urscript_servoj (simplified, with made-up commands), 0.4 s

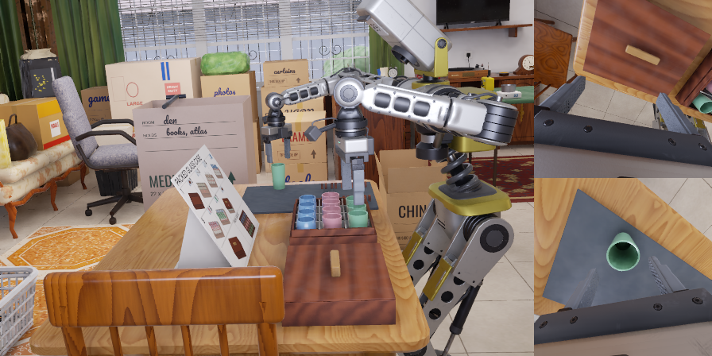R joints 113 72 -124 81 -81 80 -119, 435 -491 888, -1 0 -100, -82 -57 0, 76. L joints 123 82 -107 97 -84 105 -166, 377 460 1011, 0 0 -100, -3 -100 0, 110. Torso joints 362. Base. Camera 642 1634 1354, -7 -97 -25, -99 9 -6
right: servoj([1.9733, 1.2609, -2.1647, 1.4140, -1.4141, 1.3914, -2.0800])
right: rq_move(78)
left: servoj([2.1503, 1.4307, -1.8735, 1.6963, -1.4601, 1.8307, -2.8999])
left: rq_move(0)
set_torso([0.362])
set_base([0.000, 0.000, 0.0000])

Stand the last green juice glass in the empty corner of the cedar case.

right: servoj([1.9585, 1.2480, -2.1589, 1.3636, -1.4078, 1.3861, -2.1177])
